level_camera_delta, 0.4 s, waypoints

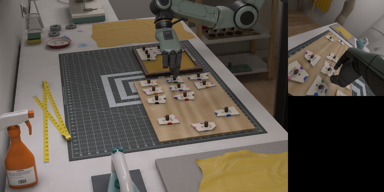R 82 720 1698, 0 100 1, 19 1 -98, 12, tips 19 35 149, 20 78 151, 8 52 89, -13 48 79. Base. Camera 795, -2 44 90, 100 5 0

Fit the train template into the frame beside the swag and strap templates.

R531508403499478499499t500500500i500500500m500500500r500501499 B500500500
